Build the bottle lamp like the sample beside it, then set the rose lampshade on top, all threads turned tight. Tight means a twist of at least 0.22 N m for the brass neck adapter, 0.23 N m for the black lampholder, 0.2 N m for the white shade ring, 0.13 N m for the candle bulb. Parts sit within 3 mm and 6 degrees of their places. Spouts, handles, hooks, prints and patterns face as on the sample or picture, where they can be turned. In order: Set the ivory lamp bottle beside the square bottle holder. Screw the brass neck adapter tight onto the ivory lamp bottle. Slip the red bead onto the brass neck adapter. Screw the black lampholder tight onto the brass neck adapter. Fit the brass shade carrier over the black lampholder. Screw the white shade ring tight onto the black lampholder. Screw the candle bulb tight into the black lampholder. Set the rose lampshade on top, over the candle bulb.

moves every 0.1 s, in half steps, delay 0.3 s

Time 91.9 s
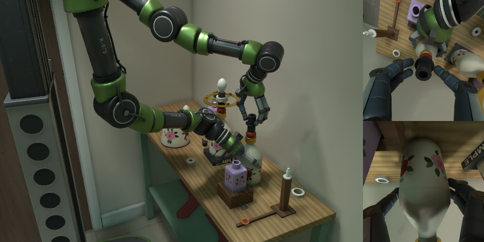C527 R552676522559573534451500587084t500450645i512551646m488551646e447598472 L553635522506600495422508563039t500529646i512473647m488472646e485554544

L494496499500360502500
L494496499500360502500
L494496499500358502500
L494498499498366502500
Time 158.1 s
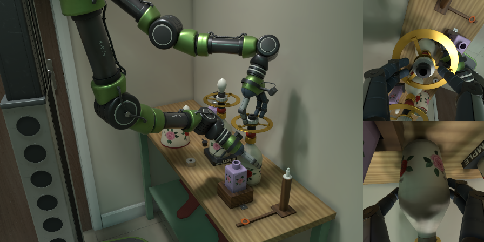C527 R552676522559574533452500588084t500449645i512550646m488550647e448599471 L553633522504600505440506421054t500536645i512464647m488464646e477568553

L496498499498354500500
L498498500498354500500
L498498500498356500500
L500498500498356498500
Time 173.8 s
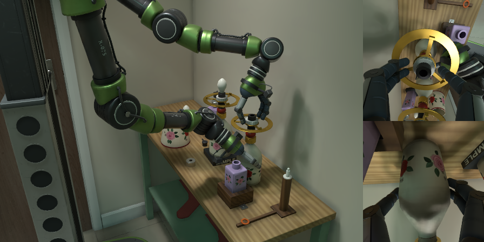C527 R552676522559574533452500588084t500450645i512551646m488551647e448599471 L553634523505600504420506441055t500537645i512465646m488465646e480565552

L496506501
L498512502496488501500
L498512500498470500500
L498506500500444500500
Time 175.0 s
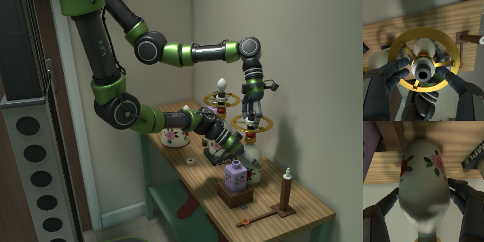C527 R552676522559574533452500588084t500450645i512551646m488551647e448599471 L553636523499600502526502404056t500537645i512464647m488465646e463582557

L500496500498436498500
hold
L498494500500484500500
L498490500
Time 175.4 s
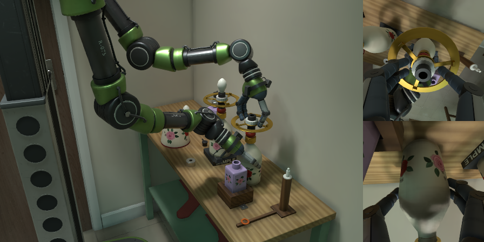C527 R552676522559573533452500588084t500450645i512551646m488551647e448599471 L553636523499600502571502430056t500537645i512464647m488465646e458585556

L498486500
L498486500
L498490502500496500500
L498494502500490500500
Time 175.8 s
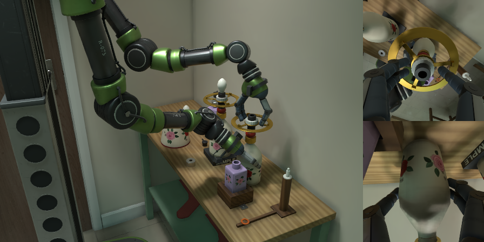C527 R552676522559574533452500588084t500450645i512551646m488551647e448599471 L553635523499600501576502435056t500537645i512464647m488465646e457586556

hold
hold
hold
hold
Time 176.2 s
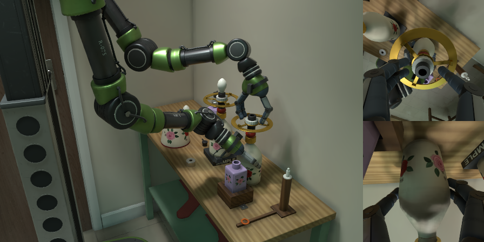C527 R552676522559573533452500588084t500450645i512551646m488551647e448599471 L553634523498600501578502437056t500537645i512464647m488465646e457586556

hold
L498502500t500492501i500509500m500508501
L498504500t500488501i500512500m500512501
Lt500488500i500512500m500512500
Lt500496499i500504499m500504499
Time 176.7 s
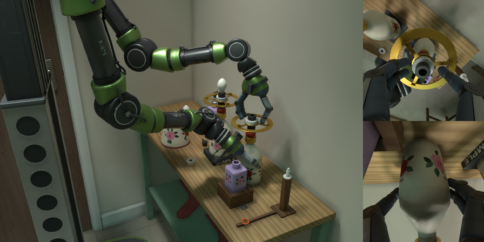C527 R552676522559574533452500588084t500450645i512551646m488551647e448599471 L553634523498600501579502439053t500536645i512466647m488466646e457586556

L498500500t500489496i500509497m500509497
L498500498500506500500t500480492i500517494m500517494
L498500498500542500500t500475490i500520493m500521493
L496498497500582500500i500520494
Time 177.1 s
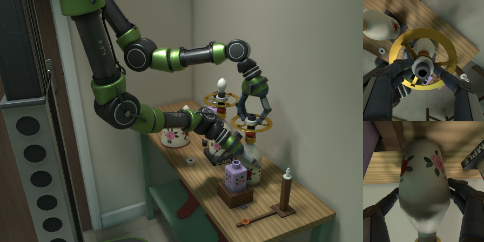C527 R552676522559574533452500588084t500450645i512551646m488551647e448599471 L553635523498600501579502439037t500528645i512474647m488473647e457586556

L496498499498614500500t500476491i500521494m500521494
L496498499498628500500m500522493
L496498499498634500500
L496498499498634500500
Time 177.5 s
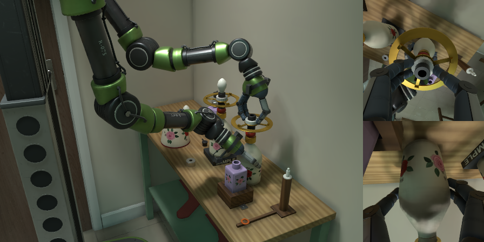C527 R552676522559573533452500588084t500450645i512551646m488551647e448599471 L553635523498600503555503416034t500526644i512475646m488474646e460584557

L494498499496618499500
Rm500476497 L494498499496594499500
L494496499498560502500
hold
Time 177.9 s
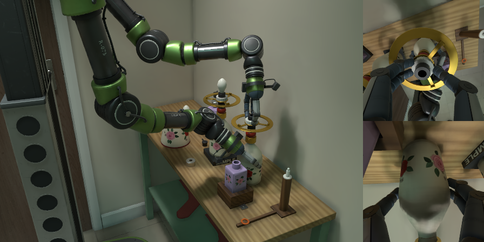C527 R552676522560573532452500588084t500450645i512551646m488551647e448599472 L553635522501600503480503402034t500526644i512475646m488474646e470576556

hold
L498498502498506500500
hold
hold
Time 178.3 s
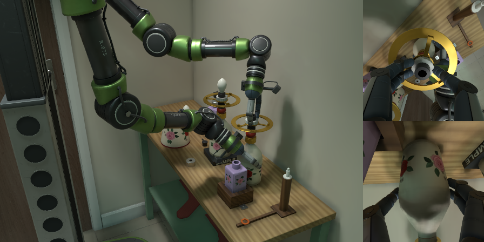C527 R552676522560574532453500588084t500450645i512551646m488551646e448599472 L553635522500600502463502407035t500526644i512474646m488474646e474572556

L496498501
Lt500481494i500516495m500516496
Lt500494499i500506499m500505499
Lt500501500i500499500m500499500
Lt500502500i500498500m500498500
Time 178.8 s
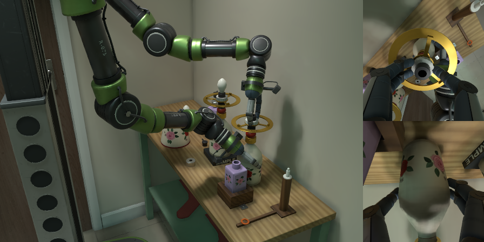C527 R552676522560574532453500588084t500450645i512551646m488551646e448599472 L553635522501600501462502407035t500526644i512474646m488474646e474572556

L496494501t500503500i500497500m500497500
L498476502500502500500m500497500
L497454504i500498500
L498438516500496498500i500498500
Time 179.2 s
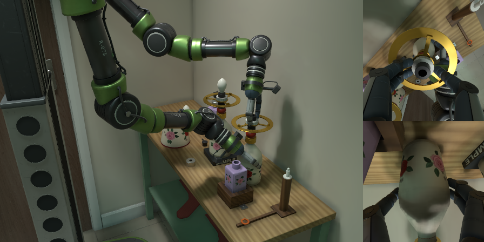C527 R552676522560574532452500588084t500450645i512551646m488551646e448599471 L553635522501600501462501408040t500529645i512472647m488472646e474572556

L497432534500490498500t500501500m500499500
L495436568501482496500
L492444600501474494500t500502500m500499500
L488454626501470494500
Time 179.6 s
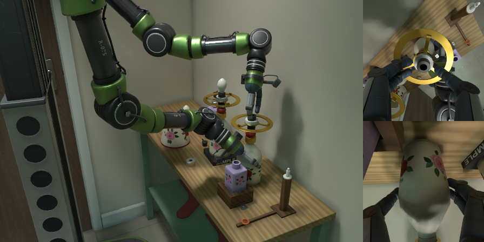C527 R552676522559574533452500588084t500450645i512551646m488551646e448599471 L553626525501600501464502407044t500531645i512469647m488470646e473573557

L487462638499468492500t500501501
L482470643499468492500
L477476644499468492500
L471484643499468494500
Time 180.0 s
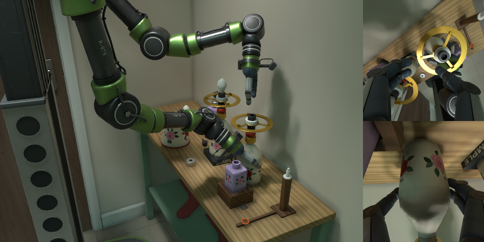C527 R552676522559574533452500588084t500450645i512551646m488551646e448599471 L552619544505600502479503402046t500532645i512469647m488469646e469579565

L468490643499468494500
L458498639501468494500
L450504638501470496500
L441512632500470498500
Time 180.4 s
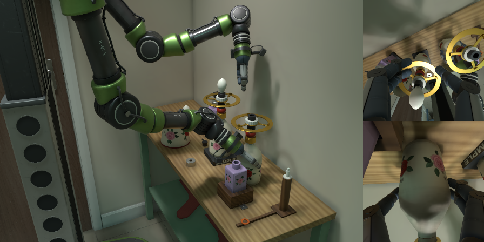C527 R552676522559574533452500588084t500450645i512551646m488551646e448599471 L549616564508600502494502400046t500532646i512469647m488469646e462583574

L435520630500472498500
L428530624500474500500
L424538622500474502500
L421544615500476502500
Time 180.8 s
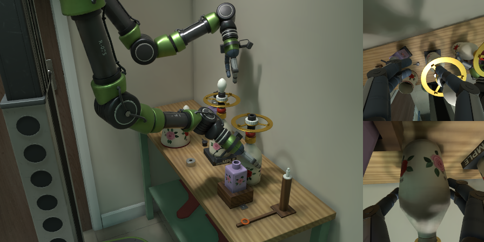C527 R552676522559574533452500588084t500450645i512551646m488551646e448599471 L541618586510599503511502401046t500532646i512469647m488469646e454588581

L420550613499476504500
L420556609499478504500
L422560607501478506500
L423566603501478506500
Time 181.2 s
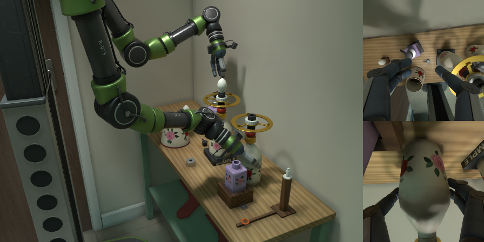C527 R552676522559574533452500588084t500450645i512551646m488551646e448599471 L530624605509600503524501403046t500532646i512469647m488469646e444592586

L425570602501478506500
L426576598501480506500
L428582598501480506500
L430586596503480507500
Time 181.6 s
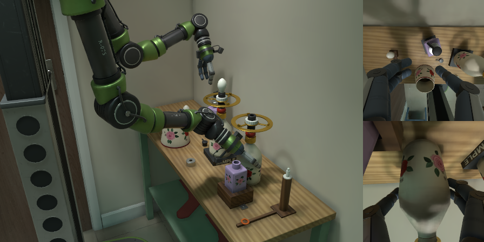C527 R552676522559574533452500588084t500450645i512551646m488551646e448599471 L516636624505600504537502407046t500532646i512469647m488469646e438593589

L435588593503480507500
L437590589503480509500
L442592584503482509500
L450590573503484507500
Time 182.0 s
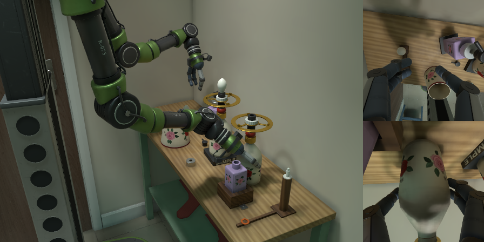C527 R552676522559574533452500588084t500450645i512551646m488551646e448599471 L506650640501600504547504412046t500532646i512469647m488469646e434593593

L460582559503486505500
L471568540504488503500
L480554525
L490534513
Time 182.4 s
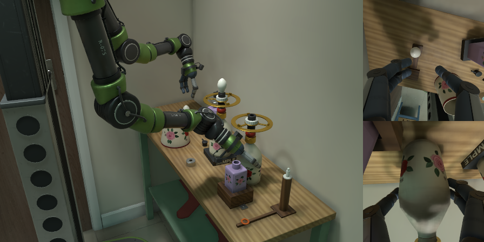C527 R552676522559574533452500588084t500450645i512551646m488551646e448599471 L499664652497600505554506416046t500532646i512469647m488469646e435591599

L495518503502498500500
hold
L498500498
hold
